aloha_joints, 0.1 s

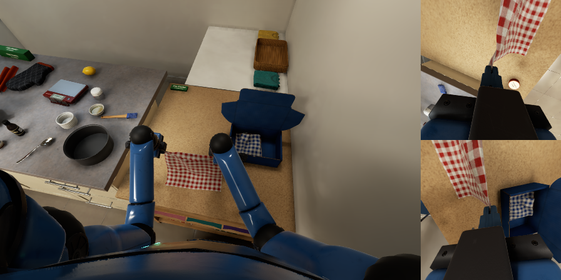R joints -33 12 100 -10 -97 -59, 499 12 218, 30 0 -95, 95 0 30, 2. L joints 11 3 112 3 -97 -100, 501 281 218, 31 0 -95, -95 1 -31, 2. Torso joints 831. Base. Head 7 56. Camera 101 9 945, 55 7 -83, 12 -99 0
[0.184, 0.045, 1.947, 0.058, -1.686, -1.745, 0.02, -0.575, 0.206, 1.744, -0.167, -1.691, -1.036, 0.02, 0.831, 0.000, 0.000, 0.000, 0.120, 0.979]

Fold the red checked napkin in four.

[0.176, 0.079, 1.869, 0.055, -1.650, -1.740, 0.00, -0.555, 0.229, 1.672, -0.159, -1.639, -1.045, 0.05, 0.831, 0.000, 0.000, 0.000, 0.120, 0.979]
